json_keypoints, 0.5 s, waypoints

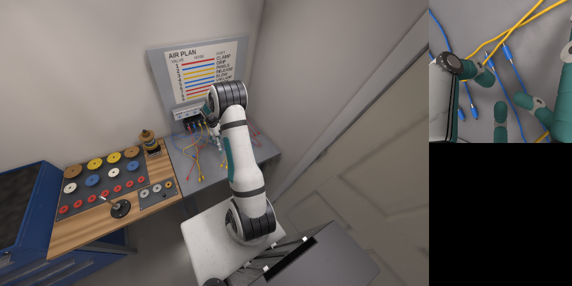R 571 -187 73, -20 -31 -93, 68 64 -36, 33, tips 0 -24 132, 111 -36 131, 14 20 133, -14 20 132, -110 -35 132. Base. Camera 12 152 820, 57 -29 -77, -45 -89 0
{"arm": {"points": [595.5, -149.3, 184.6, 553.3, -203.6, 82.8, 588.9, -169.7, 63.6], "thumb": [0.0, -24.1, 132.5], "index": [111.4, -36.1, 130.6], "middle": [14.3, 20.0, 132.6], "ring": [-14.3, 19.9, 132.4], "little": [-109.6, -35.4, 132.2]}, "base": [0.0, 0.0, 0.000]}

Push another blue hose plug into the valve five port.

{"arm": {"points": [598.1, -160.9, 167.7, 539.0, -202.7, 68.4, 578.5, -174.4, 47.1], "index": [113.3, -36.7, 129.4], "middle": [14.2, 19.8, 132.6], "ring": [-14.4, 20.5, 132.2], "little": [-113.2, -36.6, 128.5]}, "base": [-0.1, 0.0, 0.000]}
